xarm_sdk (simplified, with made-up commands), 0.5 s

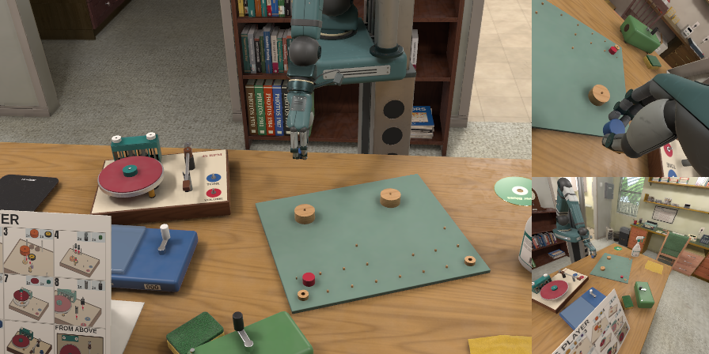R 194 450 123, 0 0 -100, 32 95 0, 18, tips 16 31 125, 24 64 125, 7 65 125. Base. Camera 284 1709 924, 0 -82 -57, -100 4 -6
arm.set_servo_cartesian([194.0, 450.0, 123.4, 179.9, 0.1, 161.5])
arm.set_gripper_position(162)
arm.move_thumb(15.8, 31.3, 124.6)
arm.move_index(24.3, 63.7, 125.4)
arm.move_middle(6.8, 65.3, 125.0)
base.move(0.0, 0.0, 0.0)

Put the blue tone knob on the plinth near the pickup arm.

arm.set_servo_cartesian([194.4, 450.1, 123.4, 179.9, -0.1, 161.6])
arm.set_gripper_position(30)
arm.move_thumb(16.7, 41.0, 122.2)
arm.move_index(23.6, 59.3, 124.3)
arm.move_middle(6.6, 60.7, 123.4)
base.move(124.7, 2.4, 2.3)
